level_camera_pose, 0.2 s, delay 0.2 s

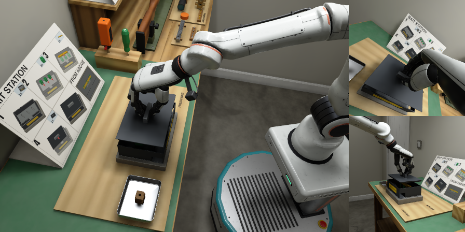R -41 682 567, -6 100 1, -98 -6 18, 8, tips 21 55 176, 33 84 178, 8 84 177, -14 60 79, -31 59 72. Base. Camera 852, 5 78 63, 100 -6 0
R490671392494600501402494518008t500500500i500500500m500500500r500500500l500500500 B500500500

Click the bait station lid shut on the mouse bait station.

R491674391496600501402496518000t504530487i497484494m500487494l501500501
